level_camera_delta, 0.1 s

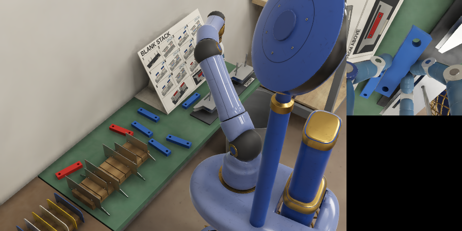R 161 1273 1600, -1 100 1, 82 1 -58, 20, tips 0 -25 147, 11 10 143, -10 10 143. Base. Camera 1379, -1 70 72, 100 1 0

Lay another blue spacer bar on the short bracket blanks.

R525461508502501503485t500512496i497493497m504493497 B500500500
